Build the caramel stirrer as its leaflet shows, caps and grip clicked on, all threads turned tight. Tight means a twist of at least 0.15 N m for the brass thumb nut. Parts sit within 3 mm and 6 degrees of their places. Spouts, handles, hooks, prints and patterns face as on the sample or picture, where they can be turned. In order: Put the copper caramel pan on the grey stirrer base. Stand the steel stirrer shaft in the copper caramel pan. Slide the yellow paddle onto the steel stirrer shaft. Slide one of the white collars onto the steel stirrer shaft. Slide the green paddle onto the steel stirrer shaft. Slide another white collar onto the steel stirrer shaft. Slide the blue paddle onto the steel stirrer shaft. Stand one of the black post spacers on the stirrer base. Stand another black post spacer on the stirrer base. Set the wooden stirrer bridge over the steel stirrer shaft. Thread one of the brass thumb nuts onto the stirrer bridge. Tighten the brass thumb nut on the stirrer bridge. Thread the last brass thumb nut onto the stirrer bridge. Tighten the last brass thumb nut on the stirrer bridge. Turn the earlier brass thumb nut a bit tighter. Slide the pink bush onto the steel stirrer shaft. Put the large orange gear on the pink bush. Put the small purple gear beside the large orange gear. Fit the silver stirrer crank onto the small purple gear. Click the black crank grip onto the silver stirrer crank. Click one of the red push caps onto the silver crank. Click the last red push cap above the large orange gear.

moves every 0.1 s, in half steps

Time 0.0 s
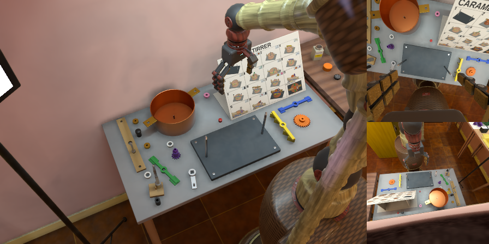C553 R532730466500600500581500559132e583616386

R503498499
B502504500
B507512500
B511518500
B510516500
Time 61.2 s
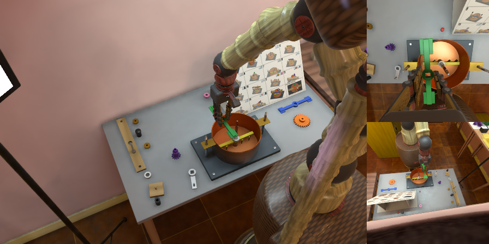C553 R521762450499600500590501544027e565614396

R571484522501510498500
R546490514501506498500
R522494509
R507496503
hold
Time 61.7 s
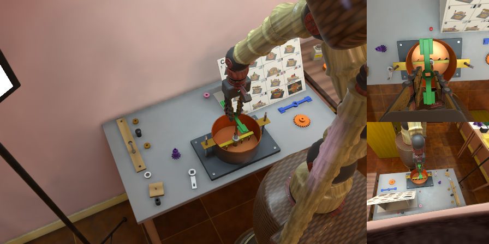C553 R532760453500600500592500539027e570612395

hold
hold
R507500499
R513506499500502500500
R518514499
R520520499500502500500
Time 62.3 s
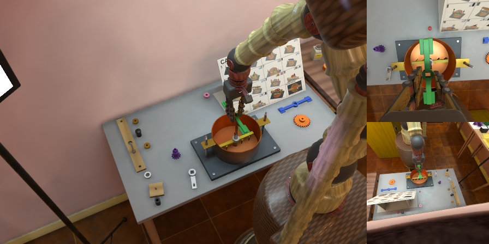C553 R534762453500600500592500538027e570613396

R516524498500502500500
R512522498500502500500
R507522499
R503528499
R503538499
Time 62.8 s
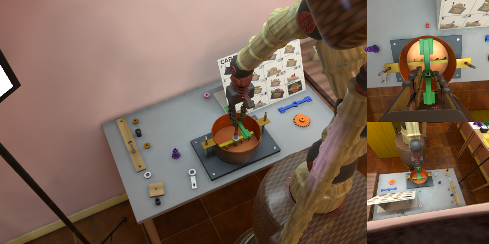C553 R536769453500600500593500537027e568616400

R503548499
R502554501
R503558499
R503558499
R503556497
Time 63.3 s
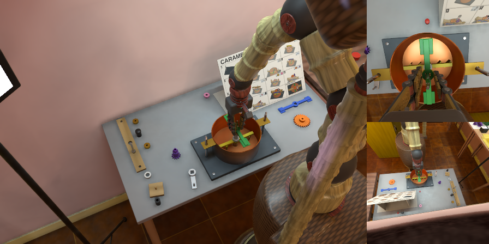C553 R536785453500600500593500537027e561624411

R503550499
R503542497
R503528499
R503516499500498500500
R503510499
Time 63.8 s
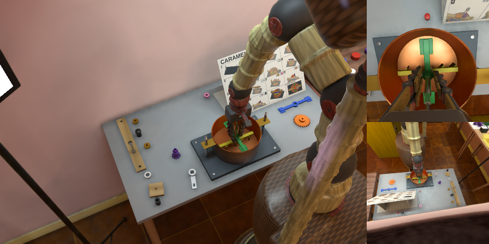C553 R536796453500600500593500538027e557631417

R503506499500498500500
R503502499
R503500499500498500500
hold
hold
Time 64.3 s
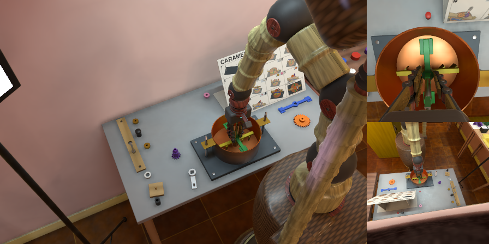C553 R536797453500600500592500539027e557632418

R503498499500500500513
hold
hold
hold
hold
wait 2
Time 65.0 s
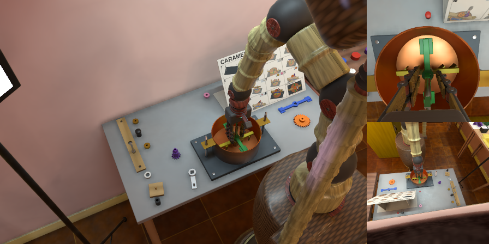C553 R536797453501600500592500539040e557632418

hold
R500480500
R500462500
R503432499
R503408497
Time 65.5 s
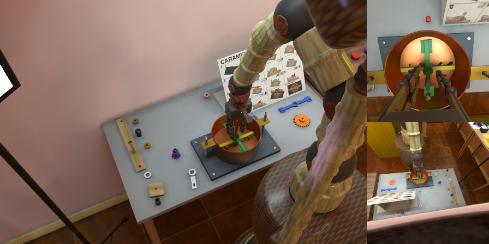C553 R536790453500600500592500539040e560627413

R503392499
R501390498
R487402495
R469418492500498500510
R441450480498494499500
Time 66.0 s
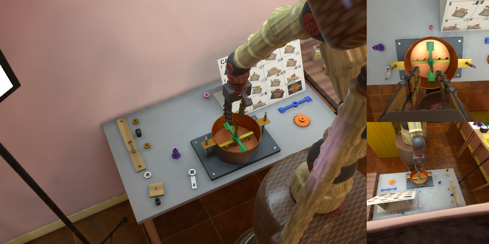C553 R531762452500600501592500540040e569613396

R416478472497492501500
R402500464497492501500
R398508465500492500500
R397512462500492500500
R397514462499492502500
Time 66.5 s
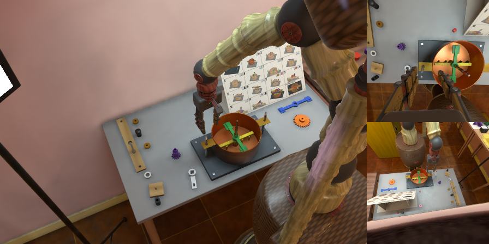C553 R507763444501600501589498546050e557615395

R400520464498492504500
R404530465498492504500
R410544467498492504500
R413556469499492502500
R417562470499492502500
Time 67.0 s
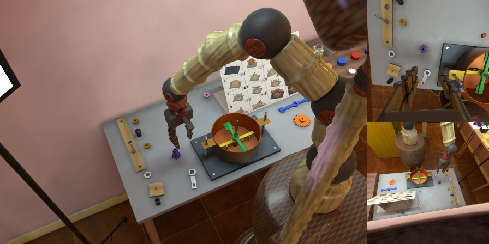C553 R478775434501600500585499553050e538625398

R417566470501492503500
R418566469500492504500
R418566469498494504500
R419566471499494502500
R419568471501492503500
